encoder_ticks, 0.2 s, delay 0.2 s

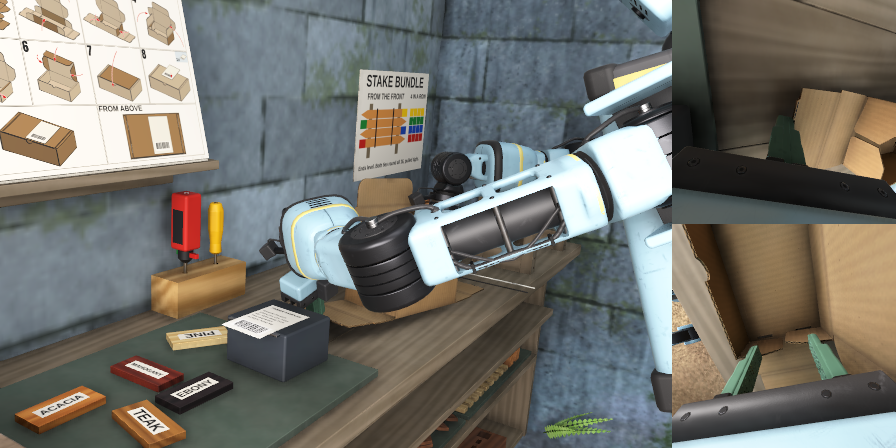R joints 89 37 -79 87 79 -80 -36, 536 -178 71, 1 17 -98, 100 -9 0, 62. L joints 78 35 -68 78 77 -68 31, 578 175 28, 13 -36 -92, -11 -93 35, 0. Torso joints 456. Base. Camera -93 1075 466, 56 -79 -23, -81 -59 6
3062,2466,1153,3043,2949,1142,1634,62,2938,2443,1276,2933,2920,1273,2399,0,456,0,0,2048

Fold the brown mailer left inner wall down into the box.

3051,2453,1144,3028,2938,1150,1635,60,2851,2500,1386,2996,3103,1404,2272,0,455,0,0,2048
